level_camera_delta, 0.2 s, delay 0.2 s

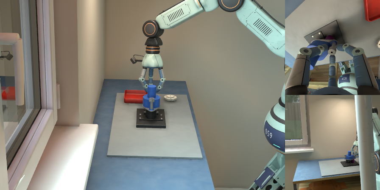R 58 656 1909, 0 98 -19, 82 10 56, 29, tips 0 -23 146, 19 11 146, -20 11 147. Base. Camera 781, 1 34 94, 100 -3 0

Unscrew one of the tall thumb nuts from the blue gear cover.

R500500500500588483487t500507500i495497500m507496500 B500500500
